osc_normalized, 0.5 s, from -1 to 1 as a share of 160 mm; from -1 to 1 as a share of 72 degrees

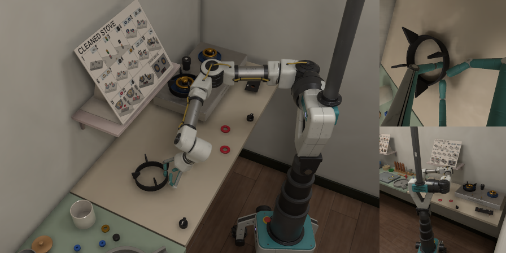R 607 56 24, 50 -23 -84, -76 35 -55, 8, tips 0 0 200, 13 8 146, -14 8 146. Base. Camera 458 1172 1434, 3 -71 -70, -100 -4 0

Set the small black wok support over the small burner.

[-0.361, -0.021, 0.001, 0.000, 0.000, 0.000, 0.89, 0.000, -0.001, -0.008, 0.000, 0.000, 0.000, 0.000, 0.000, 0.000, 0.000, 0.000, 0.000]
